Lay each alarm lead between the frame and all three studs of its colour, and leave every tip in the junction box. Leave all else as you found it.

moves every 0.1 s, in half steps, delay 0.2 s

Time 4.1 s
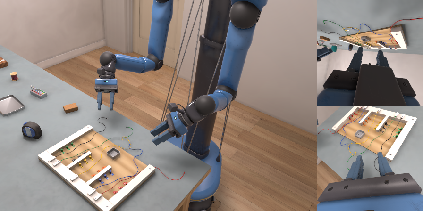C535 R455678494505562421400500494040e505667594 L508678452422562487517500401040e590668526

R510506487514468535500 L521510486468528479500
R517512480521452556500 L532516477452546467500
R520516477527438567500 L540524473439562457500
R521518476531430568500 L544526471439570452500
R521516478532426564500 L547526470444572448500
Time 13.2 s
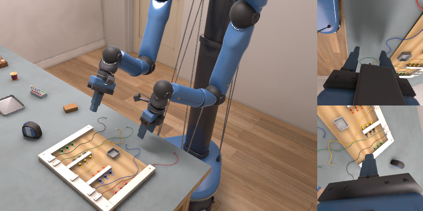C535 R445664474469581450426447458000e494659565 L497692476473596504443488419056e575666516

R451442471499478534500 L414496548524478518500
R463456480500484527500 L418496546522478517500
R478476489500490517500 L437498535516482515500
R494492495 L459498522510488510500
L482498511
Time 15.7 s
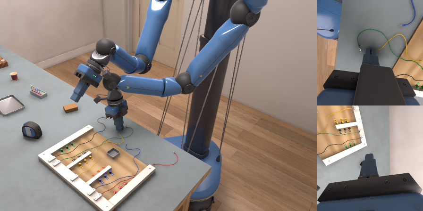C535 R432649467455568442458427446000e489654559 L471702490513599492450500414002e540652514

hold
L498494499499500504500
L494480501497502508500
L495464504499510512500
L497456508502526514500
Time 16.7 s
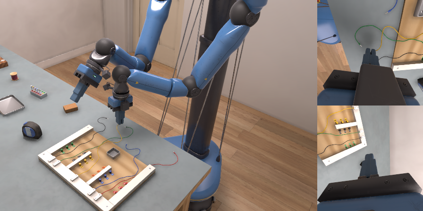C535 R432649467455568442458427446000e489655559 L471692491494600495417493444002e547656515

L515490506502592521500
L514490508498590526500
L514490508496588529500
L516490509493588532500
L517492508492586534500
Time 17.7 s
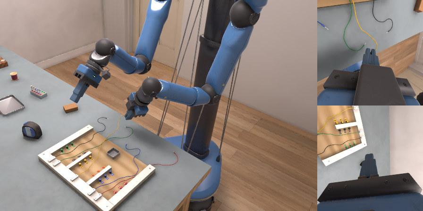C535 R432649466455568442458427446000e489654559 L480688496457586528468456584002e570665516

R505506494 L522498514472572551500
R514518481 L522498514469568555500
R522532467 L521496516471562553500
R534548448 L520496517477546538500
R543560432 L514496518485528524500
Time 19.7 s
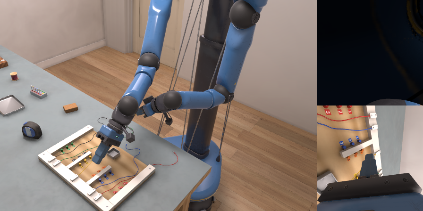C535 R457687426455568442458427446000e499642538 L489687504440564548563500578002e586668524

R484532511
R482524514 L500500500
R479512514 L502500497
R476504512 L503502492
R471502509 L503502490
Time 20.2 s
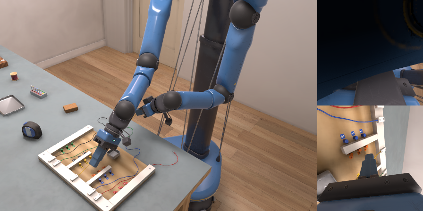C535 R453694429455568442458427446000e498643540 L489687504440564548563500578002e586668524

R468502506 L498502486
R469502505 L494502485
R470502500 L489502484
R472502497 L488502483
R476502495 L488502483
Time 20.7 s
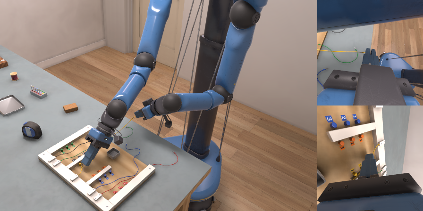C535 R445695431455568442458427446000e494643541 L489688501441564548563500578002e585667522

R479504494 L490504487
R486508495 L491506488
R491512496 L494508491
R494512495 L495508494
R495512494 L496510495
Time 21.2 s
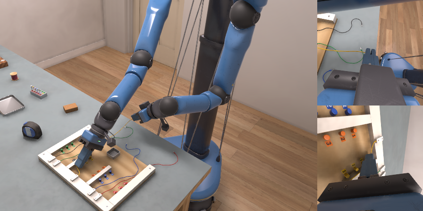C535 R440697429455568442458427446000e491639537 L486689497440564548563500578002e581667519

R495508496 L500522497
R498504499 L504534501
R502502497 L507534508
R508500493 L509524512
R514498491 L509512514
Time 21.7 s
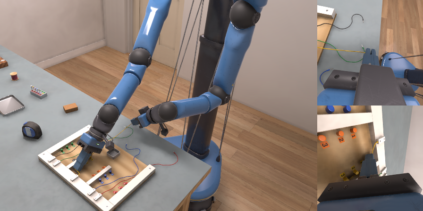C535 R439699428455568442458427446000e489636534 L486695496440564548563500578002e581667519

R517496490 L509504514
R521488498 L507500510
R524476508
R513462522
R497454538 L500498503
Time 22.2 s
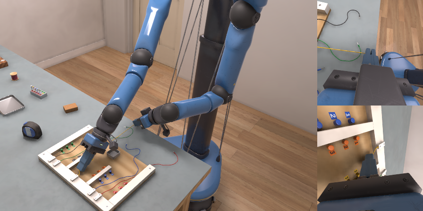C535 R443697427455568443458427446000e491636534 L488698499440564548563500578002e584667522

R474454548
R456456552
R458464543
R470476530
R484488515
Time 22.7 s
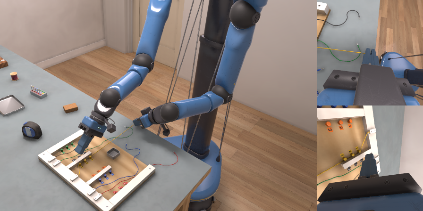C535 R438686438455568442458427446000e492647546 L487698499440564548563500578002e584667522

R494496505500500500500
R500498500
hold
R503500502500500497500
R521502516496498482500
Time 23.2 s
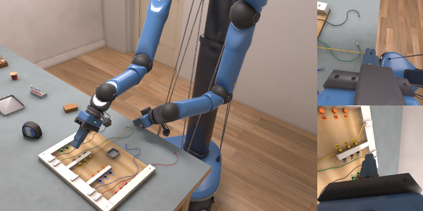C535 R435683441455568442458427446000e491649549 L488698499440564548563500578002e584667522

R542506531492496464500 L503500500
R563512549487494443500 L504498498
R581514562484492428500 L505498496
R587514570482490420500 L504500495
R589516571481488418500 L502500497
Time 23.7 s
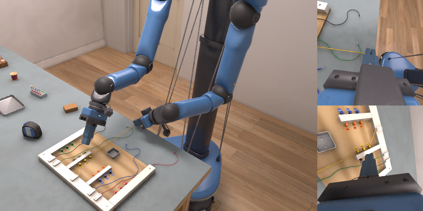C535 R446685449481574436438440449000e491654556 L488698499440564548563500578002e584667522

R589516568482488420500 L502498497
R585518566484488421500 L502498497
R567524555487492438500 L502500497
R546532539489494457500
R526538522495496476500 L502500497
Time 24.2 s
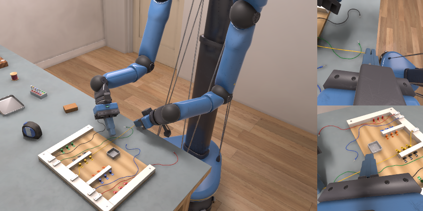C535 R469690467537556426415488448000e493662574 L489697498440564548563500578002e584667521

R510542510 L507500488
R504532505 L522500464
R502518504500500500500 L537496440
R502508501 L534486423498498499500
L522476417498494499500
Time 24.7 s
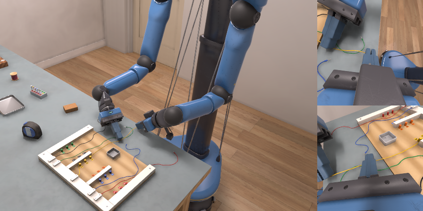C535 R474699472546547425415498447000e495664579 L492697492440564548563500578002e584667521

L503470412499490502500
L484470411499488502500
L463476415500488500500
L447484421500486500500
L432494434500484500500
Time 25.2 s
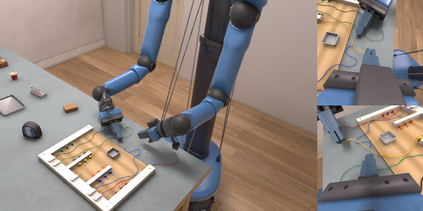C535 R474699472546546424415498447000e495664579 L494691469436564543557501582002e578665510

L423500450500484500500
L419500472500486503500
L427498488499490502500
L453502490500494500500
L476504485
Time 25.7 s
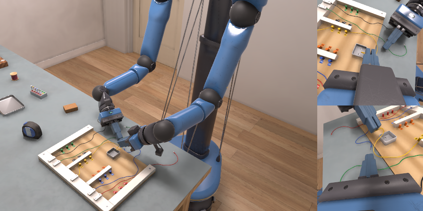C535 R474699472546546424415498447000e495664579 L474689455431563536546500589002e566659497

L491502488
L496500495
hold
hold
hold
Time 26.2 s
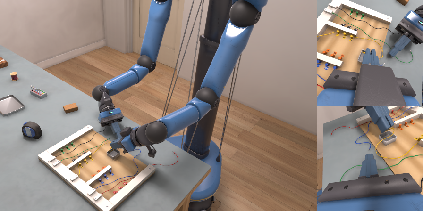C535 R474699472546546424415498447000e495664579 L469690453430563535545500590002e562656493

R498492496
R493480492 L500498500
R486466482 L500496500
R481464476 L500494500
R476476465 L500492500
R471494459 L500494500
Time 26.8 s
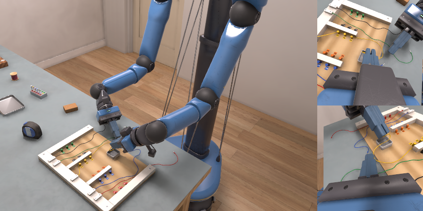C535 R472694469546547425415498447000e494663577 L469689453430563535545500590002e562657494

R479512464 L500494500
R494524478 L500494500
R509524492 L500494500
R518518503 L502494501
R522510514 L502494501
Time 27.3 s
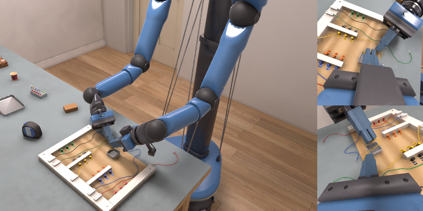C535 R467696460547547425415499447000e487659568 L469688453430563535545500590002e562656493

R523504522 L502496501
R520502527
R516506529
R508508526
R505508524
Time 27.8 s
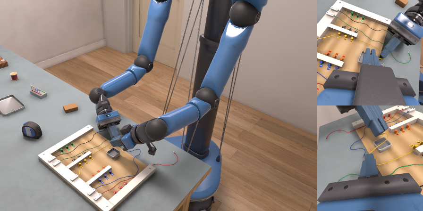C535 R473698465546547425415498447000e492661573 L469687453430563535545500590002e562656493

R504506521 L500502500
R506506522 L500506500
R507506520 L500508500
R508506516 L500510503
L500510503
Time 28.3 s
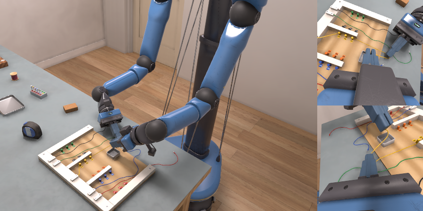C535 R473699470545546424415497448000e495663578 L469688452430563535545500590002e562656493

L502508501
hold
hold
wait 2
L500498503
L500496503
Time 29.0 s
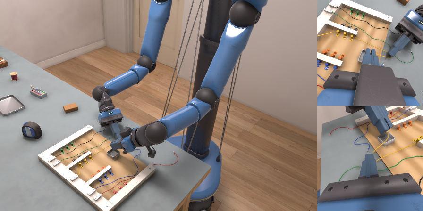C535 R473699471545546424415497448000e495664579 L469690453430563535545500590002e562656493

hold
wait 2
R504506508 L500496497
R504506505 L499492492
L497492488
R502506504 L497494488
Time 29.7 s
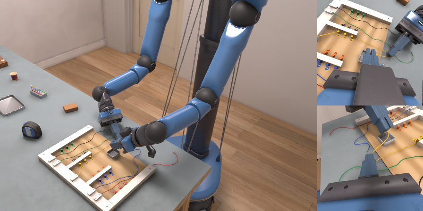C535 R473699471545546424415497448000e495664579 L469690452430563535545500590002e562656493

L499496492
hold
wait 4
L498500499
hold
hold
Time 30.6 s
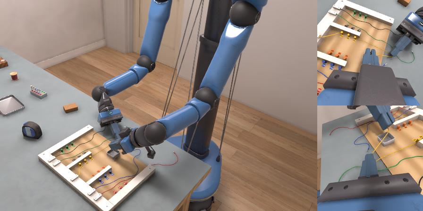C535 R473699470546546424415498447000e495663578 L468688450430563535545500590002e561655491

hold
R501500498
R498492496 L502502501
R494474501 L502506504
R490458507 L501510506
R489450512 L500512507
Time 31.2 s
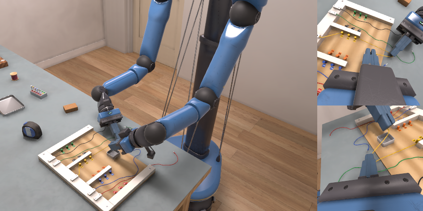C535 R473698470546547424415498447000e494663578 L468689450430563535545500589002e560655491

R490452513 L501516506
R493468510 L502518504
R496486505 L500518503
L500512500
R500498500 L500504500500500500511
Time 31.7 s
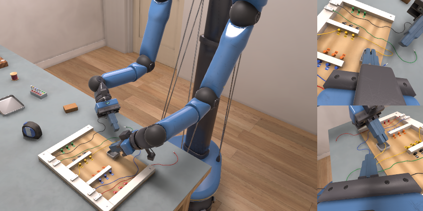C535 R470687473546547425415498447000e494663579 L468693451430563535545500589002e561656492

hold
hold
hold
hold
hold
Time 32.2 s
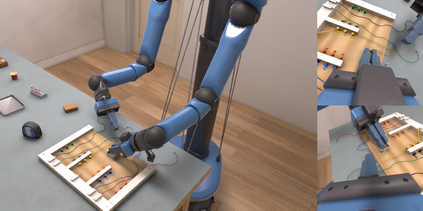C535 R470687473546547425415498447000e494663579 L468694451430563534544500590013e561656492

hold
hold
R502498501
hold
hold
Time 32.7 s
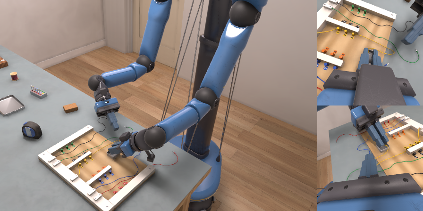C535 R470687473546547425415498447000e494663579 L468694451430563534544500590013e561656492

hold
L502490501
L502482501500498497515
L500478500503484490500
L499482502506470479500
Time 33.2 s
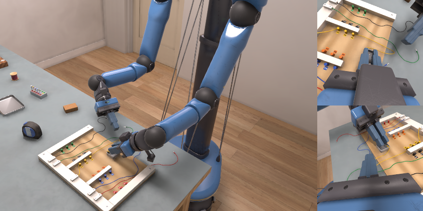C535 R470687473546547425415498447000e494663579 L468694451430563535545500590013e561656492

L499490502508454466500
L499498502509440457500
L495502504510434453500
L495504504511432451500
L493502502513432452500
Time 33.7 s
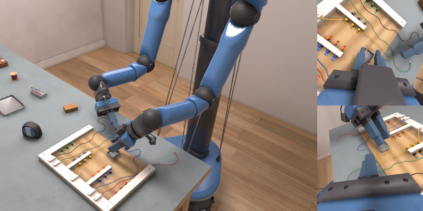C535 R470687473546547425415498447000e494663579 L468690452439578516511488599028e560658498

L492502501513432452500
L490502500511432451500
L490502503510436453500
L492500501509448462500
L494500501507464473500
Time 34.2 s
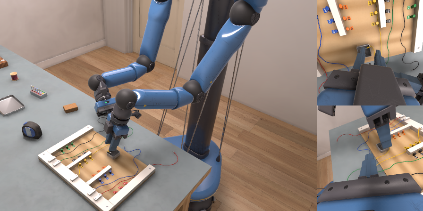C535 R470687473546547425415498447000e494663579 L466691452478598498443489582028e545650497

L499500502505482486500
L502498501501494496500
L500498500
hold
hold
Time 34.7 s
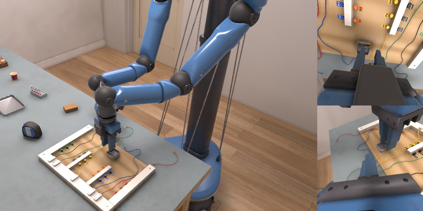C535 R470687473546547425415498447000e494663579 L465692452501600500421500561028e534639493

L500504500499500502487
L502506501
L503510500
L503512500
L502516501
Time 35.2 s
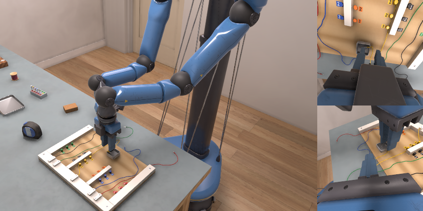C535 R470687473546547425415498447000e494663579 L465692453500600499421500561028e534640494

L500518500502500501500
L500518500
L502518501
L502518501
L502522501500500500494
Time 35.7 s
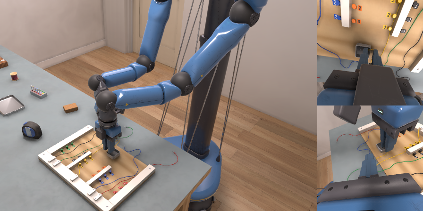C535 R470687473546547425415498447000e494663579 L465697452499600500421500561015e534640494

hold
hold
hold
L499506502
hold
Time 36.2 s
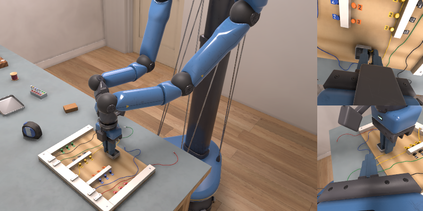C535 R470687473546547425415498447000e494663579 L465699452499600499421500561015e535641494

L496506505502502501505
hold
hold
R500500500
hold
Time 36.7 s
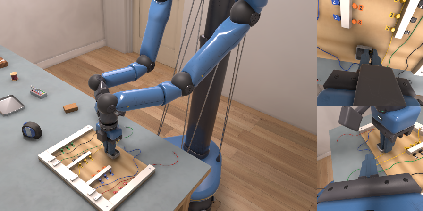C535 R470686473546547425415498447000e494663579 L466699452500600499421500561011e535640494

hold
L498504503
L498496503
L498486503
L499472502
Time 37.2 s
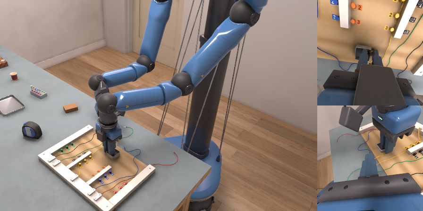C535 R471686473546547425415498447000e494663579 L466699452499600499421500561016e534640494

L500462500
L500468500
R500500500 L500480500
L502490501
L500496500
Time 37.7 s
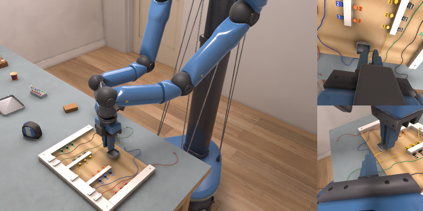C535 R470686473546547425415498447000e494663579 L465692453499600500421499562016e534640494

hold
hold
L500506500
L502516501
L502526501
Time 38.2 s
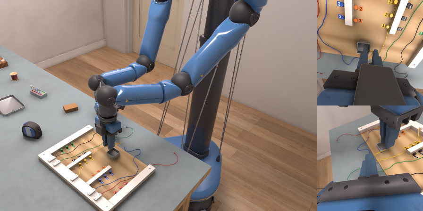C535 R470687473546547425415498447000e494663579 L465691452499600500421499562016e534640494

L502532501
L502528501
L502522501500500500516
L502512501
L500504503
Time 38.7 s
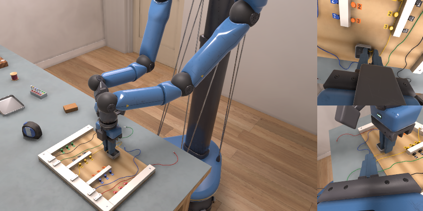C535 R470687473546547425415498447000e494663579 L466699453499600500421499562016e535641494

R500500500
hold
hold
hold
L501490498
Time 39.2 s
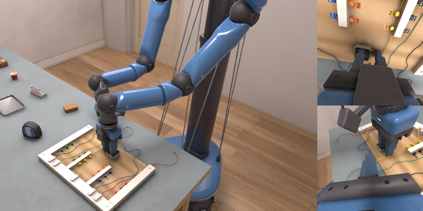C535 R470687473546547425415498447000e494663579 L465700453499600500421500562032e535641494

L501480498
L500470500
L499466502
L500470503
L502480501
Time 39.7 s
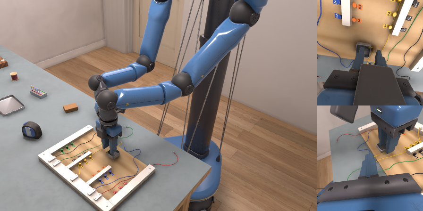C535 R470687473546547425415498447000e494663579 L466695453499600500421499562032e535641494

hold
hold
hold
L507498500506490502497
L516494502514476505500
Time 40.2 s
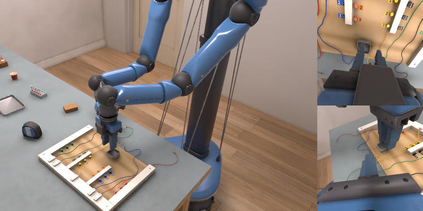C535 R470687473546547425415498447000e494663579 L466691453499600500421499562032e535641494

L525492503522464507500
L529490504528454509500
R504502498502504501500 L532488501530450510500
R510506493506512502540 L532488501532448511500
R527514480516532505540 L533488502530448513500
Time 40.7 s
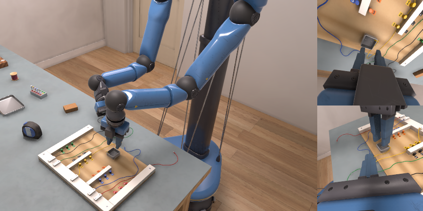C535 R470687473546547425415498447000e494663579 L471689454491598516407486533029e540643491

R540520473522548507540 L533488502529450511500
R537514477518542506540 L533488502530450510500
R524508485512528504537 L533488499532450511500
R510506493506514502500 L531490498532450511500
R501502498 L531490498530450510500
